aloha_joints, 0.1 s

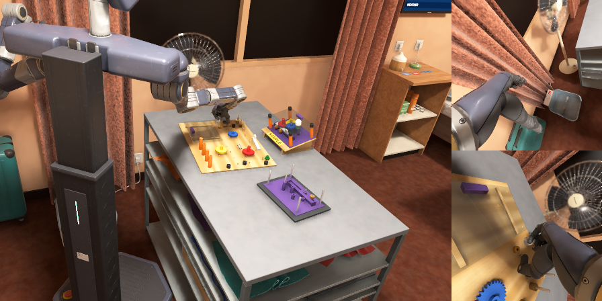R joints -3 60 62 37 -10 -72 -106, 676 -251 42, 23 -12 -97, 46 89 0, 16, tips 18 25 106, 17 69 108, 6 44 74, -10 40 66, -21 39 60. L joints 93 67 -43 99 75 -100 -10, 367 495 325, 0 0 -100, -100 0 0, 96, tips 15 12 123, 21 -106 124, 4 -106 125, -13 -107 122, -28 -104 102. Torso joints 660. Base. Camera -1013 -669 924, 84 19 -52, 28 -96 10
[1.622, 1.167, -0.752, 1.737, 1.305, -1.752, -0.168, 1.00, 0.015, 0.012, 0.123, 0.021, -0.106, 0.124, 0.004, -0.106, 0.125, -0.013, -0.107, 0.122, -0.028, -0.104, 0.102, -0.059, 1.041, 1.074, 0.644, -0.179, -1.255, -1.853, 0.17, 0.018, 0.025, 0.106, 0.017, 0.069, 0.108, 0.006, 0.044, 0.074, -0.010, 0.040, 0.066, -0.021, 0.039, 0.060, 0.660, 0.000, 0.000, 0.000]

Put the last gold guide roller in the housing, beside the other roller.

[1.622, 1.167, -0.752, 1.737, 1.305, -1.752, -0.167, 1.00, 0.015, 0.012, 0.123, 0.021, -0.106, 0.124, 0.004, -0.106, 0.125, -0.013, -0.107, 0.122, -0.028, -0.104, 0.102, -0.020, 1.022, 1.070, 0.553, -0.166, -1.182, -1.877, 0.17, 0.017, 0.025, 0.106, 0.017, 0.069, 0.108, 0.006, 0.044, 0.074, -0.010, 0.041, 0.065, -0.021, 0.039, 0.059, 0.660, 0.000, 0.000, 0.000]
